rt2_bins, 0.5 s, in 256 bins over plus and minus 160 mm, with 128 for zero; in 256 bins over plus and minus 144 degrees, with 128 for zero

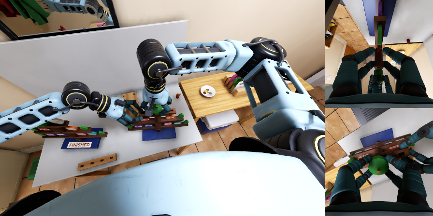R 333 -46 279, 1 1 -100, 42 91 1, 28, tips 19 -22 130, 19 22 131, -19 21 130, -19 -21 131. L 345 40 232, -9 -64 -77, 99 -13 0, 16, tips 19 16 131, 19 -16 131, -19 -17 131, -19 17 131. Base. Head -14 60. Camera 118 -15 658, 48 -12 -87, -24 -97 0

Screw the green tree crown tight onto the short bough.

0 128 128 128 128 128 71 227 128 130 127 128 126 127 128 126 127 128 130 127 128 128 128 128 128 128 219 128 128 128 128 128 128 128 128 128 128 128 128 128 128 128 128 128
